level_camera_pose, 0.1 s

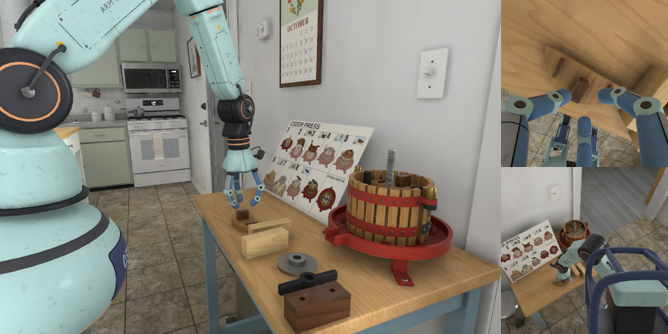R -27 276 779, 4 100 1, 34 0 -94, 37, tips 0 -27 146, 23 13 146, -23 13 146. Base. Camera 351, 0 22 97, 100 2 0
R493569445504600501534500406037t500500500i500500500m500500500 B500500500

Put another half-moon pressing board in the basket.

R494573445
